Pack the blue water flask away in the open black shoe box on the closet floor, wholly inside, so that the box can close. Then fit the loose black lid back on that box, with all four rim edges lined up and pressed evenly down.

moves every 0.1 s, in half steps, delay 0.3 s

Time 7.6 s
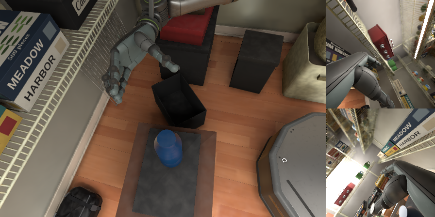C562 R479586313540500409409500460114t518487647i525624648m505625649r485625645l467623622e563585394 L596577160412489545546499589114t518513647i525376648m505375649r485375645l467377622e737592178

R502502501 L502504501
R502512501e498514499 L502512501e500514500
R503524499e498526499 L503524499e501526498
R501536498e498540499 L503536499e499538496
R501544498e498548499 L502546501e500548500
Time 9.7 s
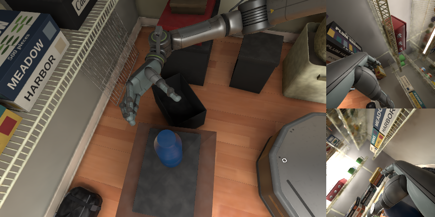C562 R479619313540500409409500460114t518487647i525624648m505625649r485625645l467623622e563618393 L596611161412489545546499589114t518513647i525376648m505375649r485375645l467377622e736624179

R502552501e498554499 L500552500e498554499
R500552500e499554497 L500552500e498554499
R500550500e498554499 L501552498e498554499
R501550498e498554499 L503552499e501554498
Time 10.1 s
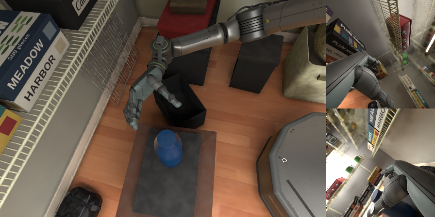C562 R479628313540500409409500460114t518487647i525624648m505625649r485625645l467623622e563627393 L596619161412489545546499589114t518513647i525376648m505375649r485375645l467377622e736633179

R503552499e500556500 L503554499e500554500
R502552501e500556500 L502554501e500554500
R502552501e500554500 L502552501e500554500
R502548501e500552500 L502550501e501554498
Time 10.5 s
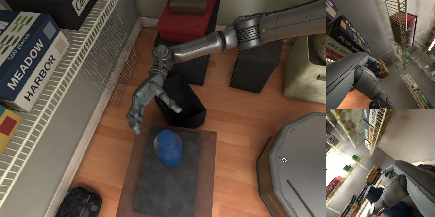C562 R479637313540500409409500460114t518487647i525624648m505625649r485625645l467623622e563635393 L596628160412489545546499589114t518513647i525376648m505375649r485375645l467377622e736642179

R502542501e499550504 L502544501e501550492
R502534501e499544504 L500534500e502542488
R500522500e499530504 L500522500e501530490
hold
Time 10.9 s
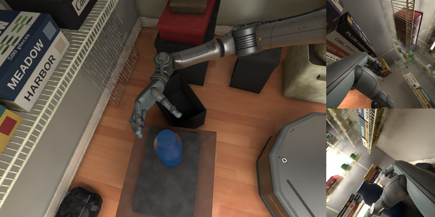C562 R479646313540500409409500460114t518487647i525624648m505625649r485625645l467623622e563644393 L596637161412489545546499589114t518513647i525376648m505375649r485375645l467377622e736651179

L503504499
R503500499
hold
hold
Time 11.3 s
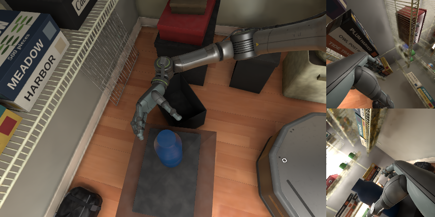C562 R479650313540500409409500460114t518487647i525624648m505625649r485625645l467623622e563650394 L595642161412489545546499589114t518513647i525376648m505375649r485375645l467377622e736657178

hold
R510502482t500502501i500498501m500498500r500498500l500498501
R516508463t500505501i500495501m500495500r500495500l500497502
R527514442t500504501
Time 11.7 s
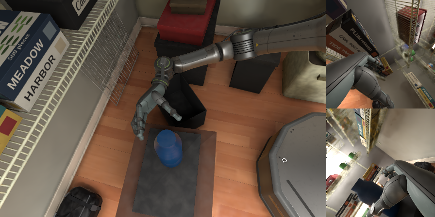C562 R479651313540500409409500460114t518487647i525624648m505625649r485625645l467623622e563650394 L596642161412489545546499589114t518513647i525376648m505375649r485375645l467377622e737657178

R532518426t500506500i500495500m500495500r500495500
R537520418t500506500i500496500m500495500r500495500l500497502
R537518418i500496500m500495500r500495500l500496502
R531514430t500505500i500496500m500495500r500495500
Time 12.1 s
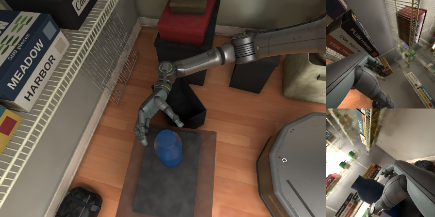C562 R482652307541500409409500459110t518492648i525619650m505620649r485621645l467620624e564653392 L596642161412489545546499589114t518513647i525376648m505375649r485375645l467377622e737657178

R524510447t500505500i500496500m500495500r500495500
R515506467t500505500i500496500m500495500r500495500l500497502
Rt500505500i500496500m500495500r500495500l500496502
Rt500505500i500496500m500495500r500495500l500496502
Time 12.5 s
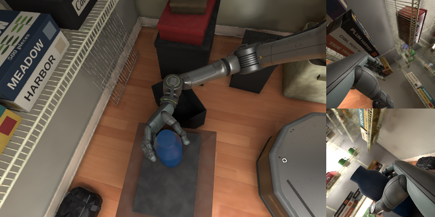C562 R487655294541499409409500459097t518499648i525613650m505614649r485614645l467616626e568660385 L596642160412489545546499589114t518513647i525376648m505375649r485375645l467377622e737657178

Rt500505500i500496500m500495500r500495500l500495502
Rt500505500i500496500m500495500r500495500
Rt500505500i500496500m500495500r500495500l501500500
Rt500505500i500496500m500495500r500495500l500501499
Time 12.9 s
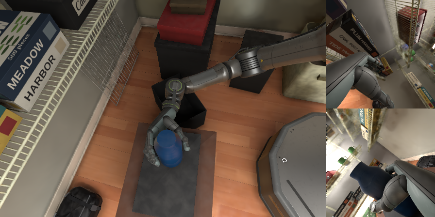C562 R489656291540500409409500460085t518505648i525608649m505608649r485608645l467611628e569662382 L596642160412489545546499589114t518513647i525376648m505375649r485375645l467377622e737657178

Rt500504500i500496500m500495500r500495500
Rt500504500i500496500m500495500r500495500
Rt500499500i500496500m500495500r500495500
Ri500496500m500495500r500495500
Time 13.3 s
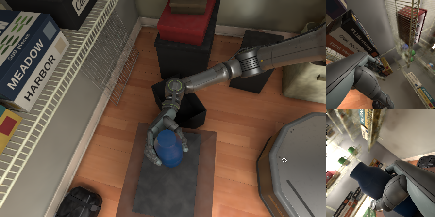C562 R488656291541500409409500459074t518510648i525603649m505602649r485602645l467609629e569662382 L596642160412489545546499589114t518513647i525376648m505375649r485375645l467377622e737657178

Ri500496500m500495500r500495500
Ri500496500m500495500r500495500
Ri500495500m500495500r499500500
Ri500495500m500495500r500501500
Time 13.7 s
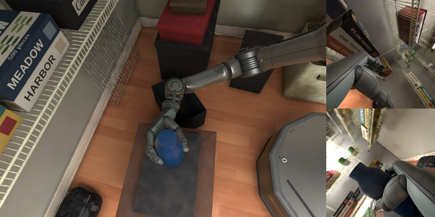C562 R488656291541500409409500459071t518508648i525598649m505596649r485596645l468607629e569662382 L596642160412489545546499589114t518513647i525376648m505375649r485375645l467377622e737657178

Ri500495500m499500500
Ri500499500
Rt500518500i500493499m500496499r500498500l499500500
Rt502534496i500485497m501490497r500496500
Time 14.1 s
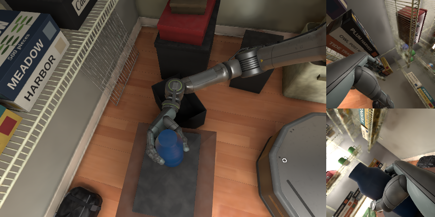C562 R488656291541500409409500459067t518507648i525593649m505591649r485595645l468607630e569662382 L596642160412489545546499589114t518513647i525376648m505375649r485375645l467377622e737657178

Rt503546491i500478496m501487497r500494499l500499501
R502488501i500479496r500494499
R502472501t502544491i499478496m500486497r500494499l500499500
R501454503504498501500l500498500
R500444506511496506500t503544490
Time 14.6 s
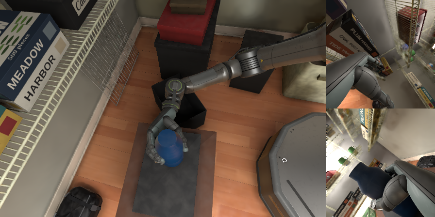C562 R489656291541500409409500459062t519511648i525591649m505591649r485594645l467606630e569662382 L596642160412489545546499589114t518513647i525376648m505375649r485375645l467377622e737657178

R501444517522492509500
R501454534532490512500l500499500
R504470554539490515500
R507488574543490516500
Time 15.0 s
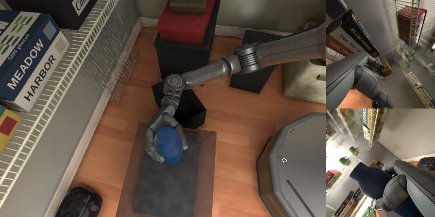C562 R488650292542503409409500458061t518512648i524591649m504591649r485594645l468603630e567660385 L596642161412489545546499589114t518513647i525376648m505375649r485375645l467377622e737657178

R511506590545492517500
R513520601547494517500
R515534608547496517500
R516546612546496519500
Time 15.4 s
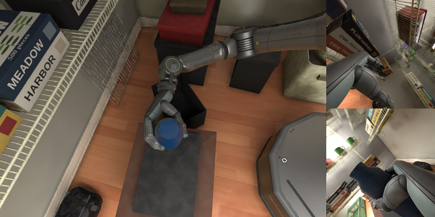C562 R489647301545526415411503454061t518512648i524591649m504591649r485594645l468602630e563649395 L596642161412489545546499589114t518513647i525376648m505375649r485375645l467377622e737657178

R516556612546496519500
R516564612544496519500
R517570611544496519500
R515574608544496519500
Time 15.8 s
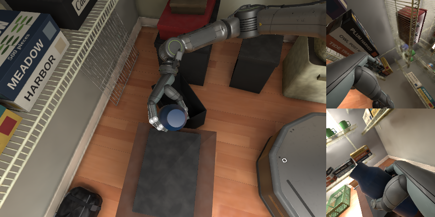C562 R492655319543552426412506453061t518512648i524591649m504591649r485594645l468602630e565636409 L596642161412489545546499589114t518513647i525376648m505375649r485375645l467377622e737657178

R516576606544494519500
R515578604544494519500
R515582602544492519500
R516584598542492518500
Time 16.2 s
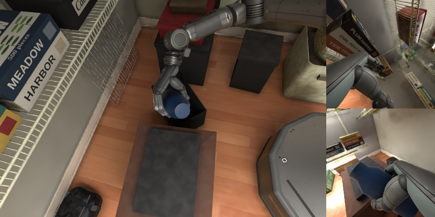C562 R494668338538572442412509453061t518512648i524591649m504591649r485594645l468602630e571627418 L596642161412489545546499589114t518513647i525376648m505375649r485375645l467377622e737657178

R515588595542492518500
R514590593543492516500
R515596589545492517500
R514600585545490517500
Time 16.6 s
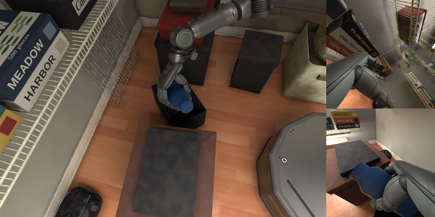C562 R496683356532587463413511452061t518512648i524591649m504591649r485594645l468602630e577625422 L596642161412489545546499589114t518513647i525376648m505375649r485375645l467377622e737657178

R513604578545490517500t502543491m501485496l500499500
R511604569546490515500
R509596556542492514500
R510580541536494512500
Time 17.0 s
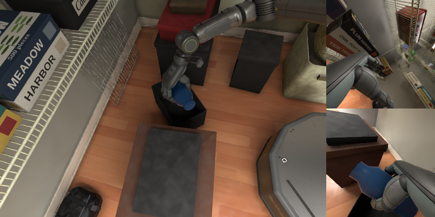C562 R498700371524596487414515451061t518512648i524591649m504591649r485594645l468602630e583628422 L596642161412489545546499589114t518513647i525376648m505375649r485375645l467377622e737657178

R506554525527496509500
R504528514
R501508504
hold
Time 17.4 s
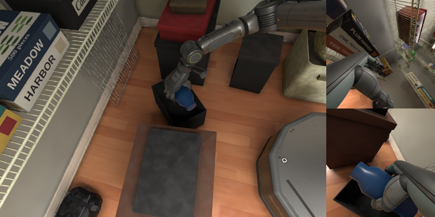C562 R499716382518598510415520451061t518512648i524591649m505591649r485594645l468601630e587638418 L596642161412489545546499589114t518513647i525376648m505375649r485375645l467377622e737657178

hold
hold
hold
hold
R501494498
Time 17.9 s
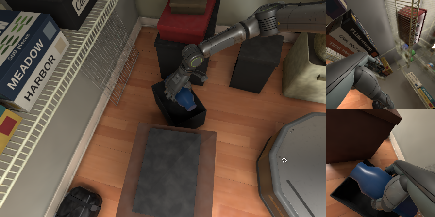C562 R499719383516598514415521452061t518512648i524591649m505591649r485594645l468601630e589642416 L596642161412489545546499589114t518513647i525376648m505375649r485375645l467377622e737657178

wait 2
R501514498
R499538497
R500570500
R498594499499500502500
R501610498
R501618498
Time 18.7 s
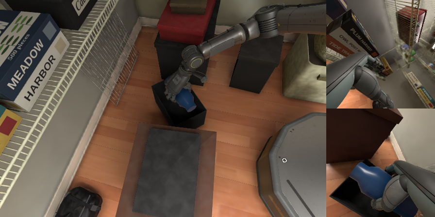C562 R499722383517598514415521452061t518512648i524591649m505591649r485594645l468601630e589644414 L596642161412489545546499589114t518513647i525376648m505375649r485375645l467377622e737657178

R501620498
R501620498
R501618498
R501614498t501543491i500478496m500485496r501493499l500499500
